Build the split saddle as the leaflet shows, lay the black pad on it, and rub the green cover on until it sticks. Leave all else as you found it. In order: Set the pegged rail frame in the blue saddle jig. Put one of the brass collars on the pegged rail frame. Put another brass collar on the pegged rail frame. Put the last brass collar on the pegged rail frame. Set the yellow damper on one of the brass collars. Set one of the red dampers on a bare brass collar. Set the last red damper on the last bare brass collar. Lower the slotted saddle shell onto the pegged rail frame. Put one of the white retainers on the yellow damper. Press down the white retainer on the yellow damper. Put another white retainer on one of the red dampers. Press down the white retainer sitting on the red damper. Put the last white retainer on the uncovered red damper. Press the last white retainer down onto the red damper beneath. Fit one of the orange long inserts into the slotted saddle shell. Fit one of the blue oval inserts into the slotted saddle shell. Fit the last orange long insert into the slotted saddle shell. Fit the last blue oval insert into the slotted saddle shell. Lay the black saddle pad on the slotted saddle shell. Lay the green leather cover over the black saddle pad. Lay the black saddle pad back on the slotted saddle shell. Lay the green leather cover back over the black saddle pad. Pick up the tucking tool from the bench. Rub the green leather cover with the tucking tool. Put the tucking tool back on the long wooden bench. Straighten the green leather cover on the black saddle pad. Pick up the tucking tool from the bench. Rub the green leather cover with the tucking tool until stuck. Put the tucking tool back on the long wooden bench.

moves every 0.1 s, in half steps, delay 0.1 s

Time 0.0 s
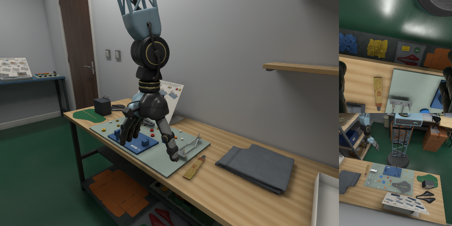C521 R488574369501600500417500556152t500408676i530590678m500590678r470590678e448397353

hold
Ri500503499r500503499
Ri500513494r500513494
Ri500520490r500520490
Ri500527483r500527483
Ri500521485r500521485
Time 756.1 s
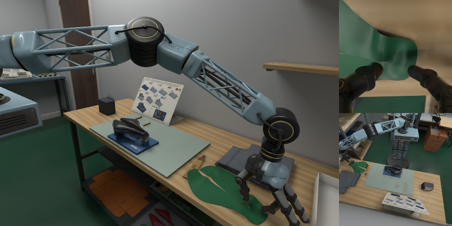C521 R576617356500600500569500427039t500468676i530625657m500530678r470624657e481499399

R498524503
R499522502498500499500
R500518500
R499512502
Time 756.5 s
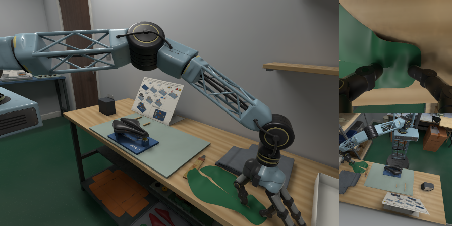C521 R576622357500600499568499427038t500468676i530625657m500530678r470624657e481502400

R499510502
Rt500499500
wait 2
Rt500511501m500493502
hold
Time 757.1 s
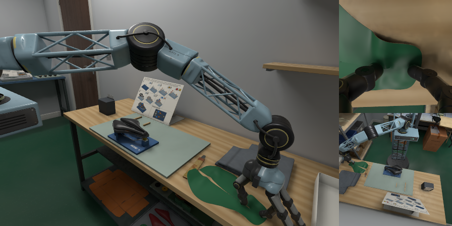C521 R576622357500600500568500427038t500468675i530625657m500530678r470624657e481502399

Rt500510500m500492501
Rm500490500
Rm500490499
Rm500489499
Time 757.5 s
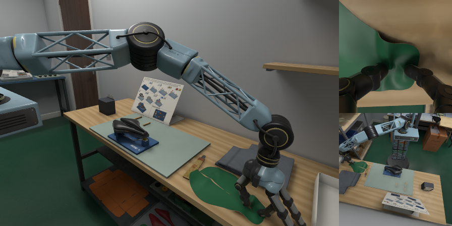C521 R577622357501600499568499427022t500477676i530625657m500522679r470624657e481502400

hold
hold
hold
hold
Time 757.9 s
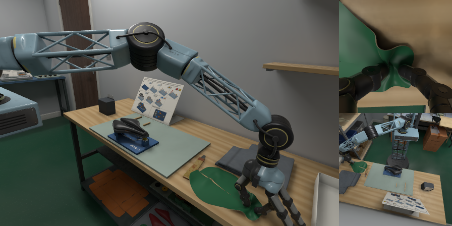C521 R576622357500600500568500427012t500478676i530625657m500513678r470624657e481502399

hold
R498508499
hold
hold
Rt500503500m500491495
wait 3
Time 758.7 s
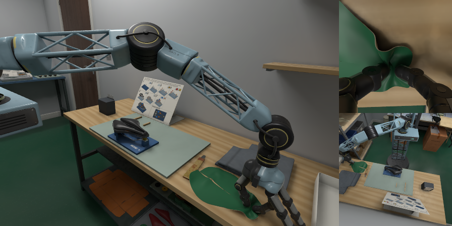C521 R576622357500600500568500427004t500479676i530625657m500506674r470624657e481502399

hold
hold
hold
hold
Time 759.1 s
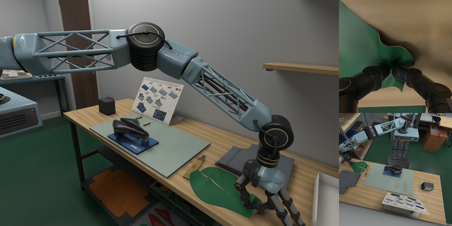C521 R576622357500600500568500427002t500479676i530625657m500505674r470624657e481502399

hold
R501498498
R499486497
R498474499498502499500e494484513
R496464502498504499500e492478516
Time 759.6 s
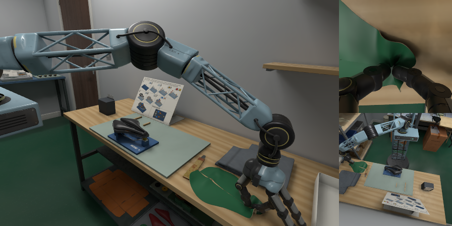C521 R576619357500600499568499427001t500481676i530625657m500504674r470624657e481500400

R498468503500504500500e493482512
R499476502500504500500
R500486500
R499494502500502500500
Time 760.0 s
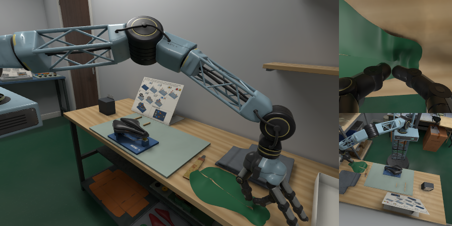C521 R576614357501600499566499425000t500481676i530625657m500504674r470624657e480497402

hold
hold
Rm500513504
Rm500511503
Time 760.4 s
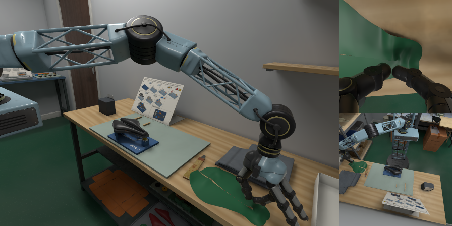C521 R576614357501600499566499424003t500481676i530625657m500507674r470624657e479497402

Rm500511502
Rm500511501
Rm500511501
Rm500512502
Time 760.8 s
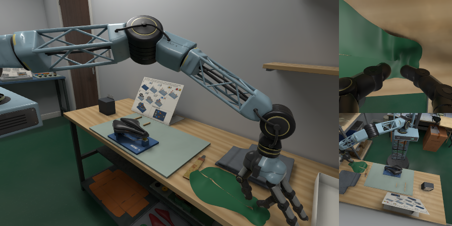C521 R576614357501600499566499424018t500481676i530625657m500522677r470624657e480497402

Rm500512501
Rm500512501
Rm500512500
Rm500512500
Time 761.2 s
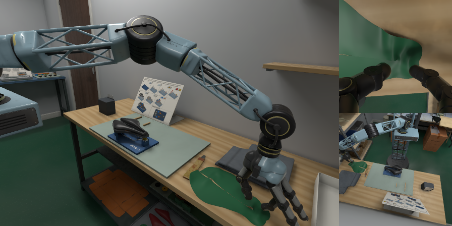C521 R576614357501600499566499424032t500481676i530625657m500536678r470624657e480497402

Rm500511500
Rm500507500
Rt500505500
hold
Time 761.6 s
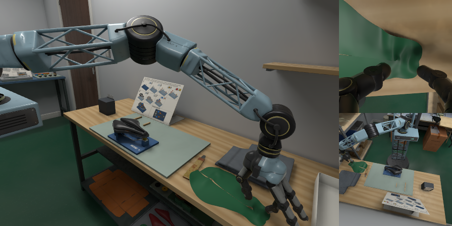C521 R576614357501600499566499424041t500481676i530625657m500546678r470624657e480497402

hold
hold
hold
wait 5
R497514501
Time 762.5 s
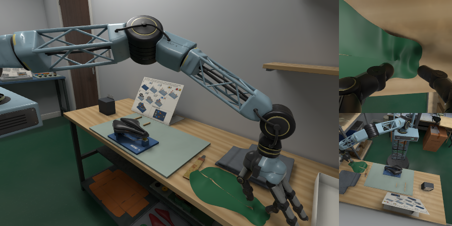C521 R576614357501600499566499424038t500485676i530625657m500546678r470624657e480497402

R495528504502500501500
R495534504
R499528502
R499522502
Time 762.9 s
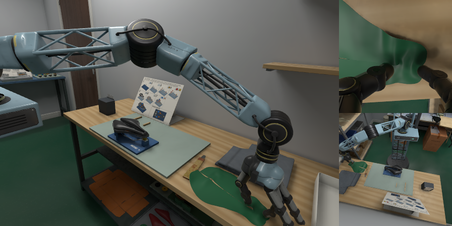C521 R575620358500600500566500425038t500485676i530625657m500546678r470624657e480500401

R500516500
R500510500
R498508499
hold
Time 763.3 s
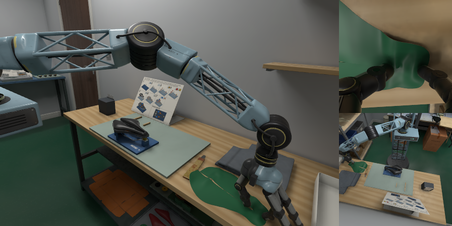C521 R575622358500600500566500425037t500486676i530625657m500546678r470624657e481501401

hold
Rm500489500
hold
Rm500489500
Rm500489500
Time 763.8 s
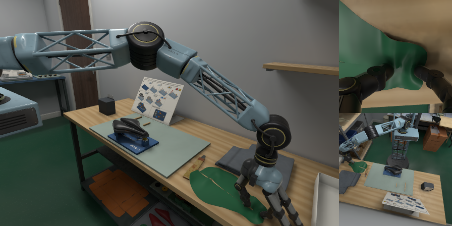C521 R575622358500600500566500425029t500486676i530625657m500538678r470624657e481501401

Rm500489500
Rm500489500
hold
hold
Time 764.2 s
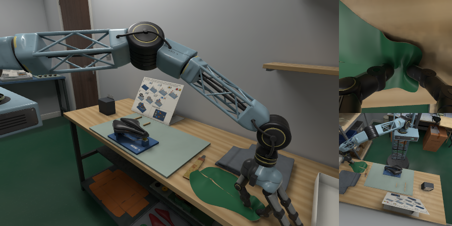C521 R575622358500600500566500425017t500486676i530625657m500526678r470624657e481501401

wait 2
Rm500492501
hold
Rm500491500
R499510502m500492499
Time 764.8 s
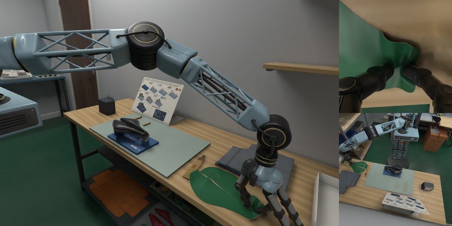C521 R575622358500600500566500424011t500485676i530625657m500520679r470624657e481501401

hold
hold
hold
hold
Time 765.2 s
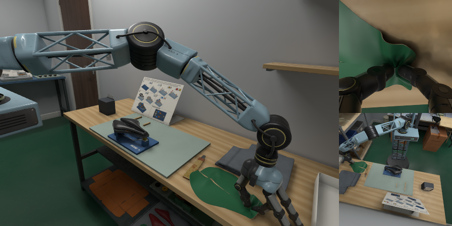C521 R575622358500600500566500425005t500486675i530625657m500514678r470624657e481502401

hold
Rm500507499
Rm500508499
Rm500509500
Rm500511501
Rm500512501
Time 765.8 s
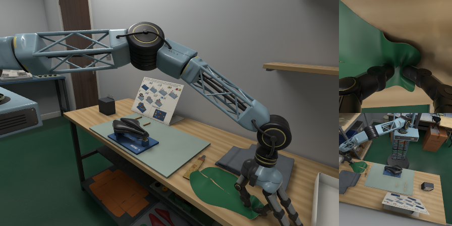C521 R575622358500600500566500425014t500486675i530625657m500524678r470624657e481502401

Rm500512501
Rm500512501
Rm500512501
Rm500512501
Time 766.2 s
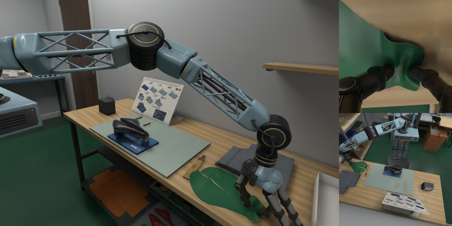C521 R575622358500600500566500425025t500486675i530625657m500534678r470624657e481502401

Rm500512500
hold
hold
hold
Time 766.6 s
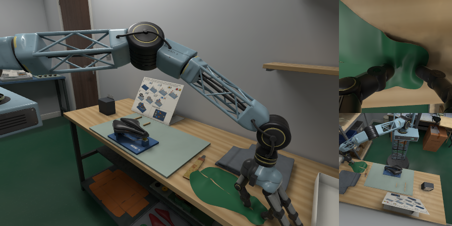C521 R575622358500600500566500425035t500486675i530625657m500544678r470624657e481502401

hold
R500508496500504500500
R501506491500510500500
R502506489500512500500
R501506487499514502500
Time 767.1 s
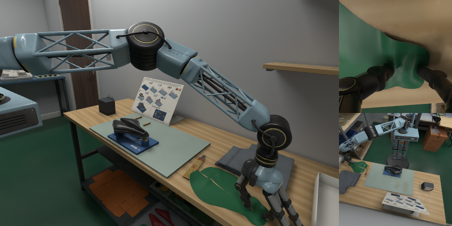C521 R575622357500600500562500422036t500486675i530625657m500545678r470624657e481502400

R501506487497516501500
R501506484498518499500
R500506481500522500500
R501508477500524500500
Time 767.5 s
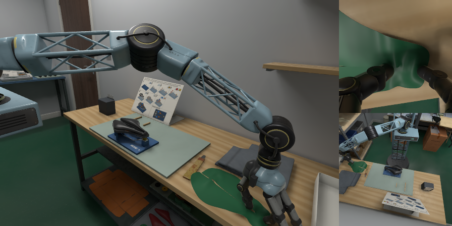C521 R576622355500600500552500415037t500485676i530625657m500546678r470624657e481503399

R499506476498526499500
R494506475498528499500
R494508472500530500500e501514498
R493506470499530502500e503516495
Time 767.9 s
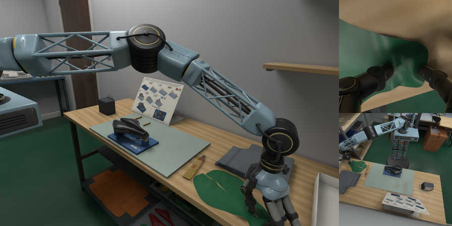C521 R575622350500600501534500406037t500485676i530625657m500546678r470624657e482504397

R493506470497530501500
R493506470498530499500
R492506469500528500500
R493506470499524502500
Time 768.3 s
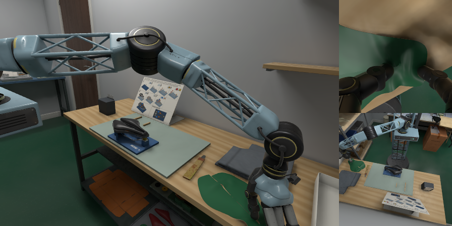C521 R574622344500600501513501401037t500485676i530625657m500546678r470624657e482505395

R493506470497522501500
R492506471497518501500
R492506476500516500500
R492506479500514500500
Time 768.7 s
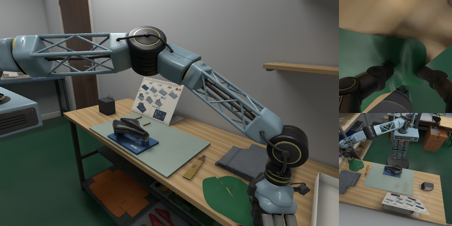C521 R573622338500600500498500400037t500485676i530625657m500546678r470624657e483505393

R494506480497512501500
R495506482497508501500
hold
R497506493500502500500
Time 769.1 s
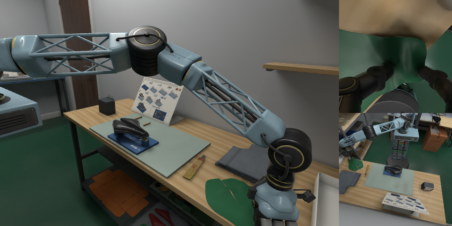C521 R572622335500600500490500400037t500485676i530625657m500546678r470624657e483505392

hold
hold
hold
R497506493
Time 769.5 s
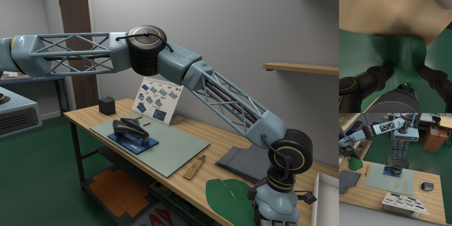C521 R572622335500600501490501401037t500485676i530625657m500546678r470624657e483504391

R496506488
R495506485
R496506488
R496498491
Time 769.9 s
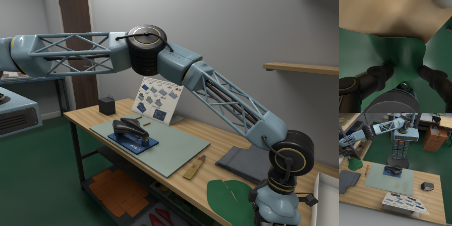C521 R571622333501600501490501401037t500485676i530625657m500546678r470624657e483504390

R498490496
R498476499
R499464502e497486512
R500474500e497492508
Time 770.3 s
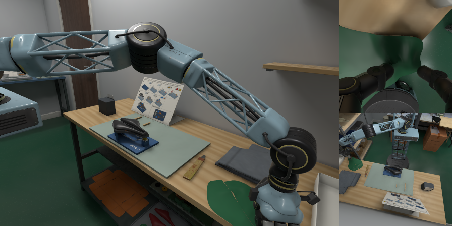C521 R571617332500600500490500401037t500485676i530625657m500546678r470624657e483502391

hold
hold
R498498499
Rt500487500m500489500
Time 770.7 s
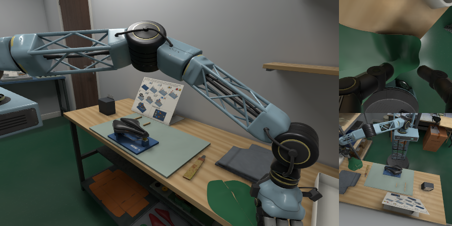C521 R571616332500600500490500401037t500485676i530625657m500546678r470624657e483501391

Rt500483501m500493503
Rt500483501m500493503
Rt500482501m500492502
Rt500481500m500489500
